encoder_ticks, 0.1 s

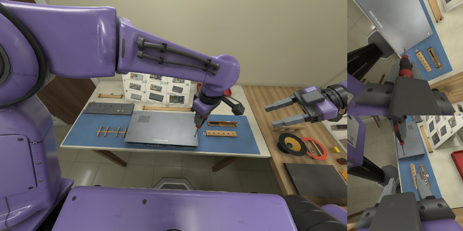R joints 128 101 74 116 -6 -116 -23, 362 -333 258, 2 71 -71, 100 -3 0, 55. L joints 150 -8 56 94 -2 -76 130, 371 -96 207, 0 0 -100, 69 -72 0, 30. Torso joints 665. Base. Head 2 55. Camera 122 2 589, 57 2 -82, 4 -100 0
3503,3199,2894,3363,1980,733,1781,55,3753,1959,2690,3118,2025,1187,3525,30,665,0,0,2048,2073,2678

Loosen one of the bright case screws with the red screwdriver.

3503,3198,2894,3363,1979,734,1780,55,3645,2016,2784,3114,1896,1116,3188,0,665,0,0,2048,2073,2678
